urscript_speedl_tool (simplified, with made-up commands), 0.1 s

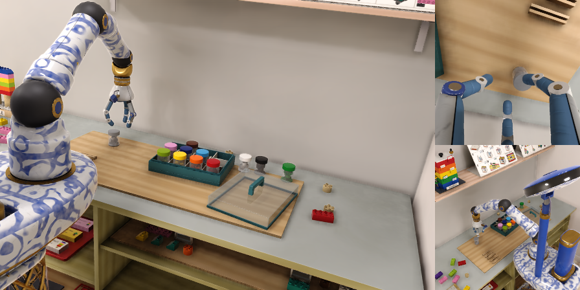R -325 511 1468, 0 100 -1, -81 1 59, 59, tips 0 -37 146, 32 19 146, -32 19 147. Base. Camera 625, 3 36 93, 100 -10 0

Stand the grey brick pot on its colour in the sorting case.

speedl(in_tool([0.005, 0.069, 0.071, 0.00, 0.00, 0.00]), a=5)
rq_move(150)
set_thumb([0.000, 0.000, 0.000])
set_index([0.000, 0.000, 0.000])
set_middle([0.000, 0.000, 0.000])
set_base([0.000, 0.000, 0.00])
